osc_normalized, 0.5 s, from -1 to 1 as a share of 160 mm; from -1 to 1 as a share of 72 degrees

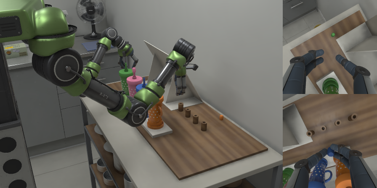R 641 9 1069, 1 0 -100, -25 -97 0, 8, tips 0 -14 145, 12 10 146, -12 13 146. L 585 494 1042, 24 21 -95, 80 -60 6, 30, tips 0 24 146, 12 -24 146, -12 -23 146. Base. Camera -38 -1155 1698, 35 83 -43, 91 -40 -4

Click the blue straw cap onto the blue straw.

[-0.529, 0.441, 0.474, 0.039, -0.026, -0.150, 1.00, 0.000, 0.000, 0.000, 0.000, 0.000, 0.000, 0.000, 0.000, 0.000, 0.000, 0.000, 0.000, 0.000, 0.000, 0.000, 0.52, 0.000, 0.000, 0.000, 0.000, 0.000, 0.000, 0.000, 0.000, 0.000, 0.000, 0.000, 0.000]
